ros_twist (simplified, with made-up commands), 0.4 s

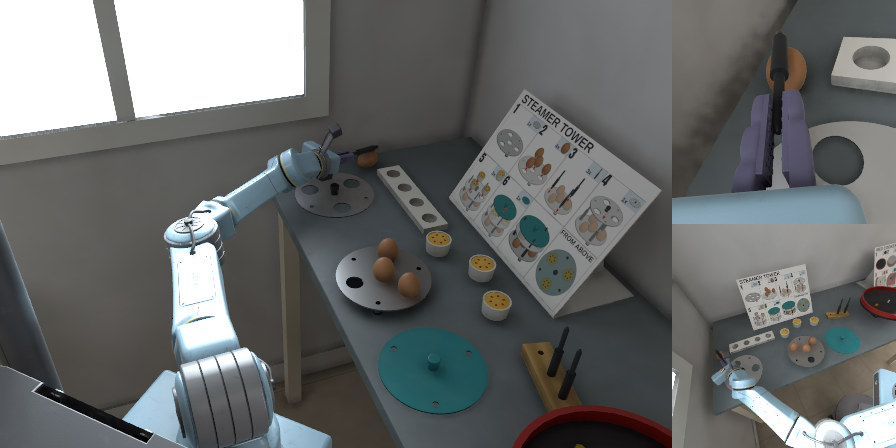R 868 167 61, 91 -36 -20, -37 -93 -1, 7. Base. Camera -368 -338 862, 73 31 -60, 41 -91 2

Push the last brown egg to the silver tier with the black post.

twist: {linear: {x: -0.045, y: 0.017, z: 0.001}, angular: {x: 0.00, y: 0.00, z: 0.00}}
gripper: {position: 0.000}
cmd_vel: {linear: {x: 0.000, y: 0.000}, angular: {z: 0.000}}
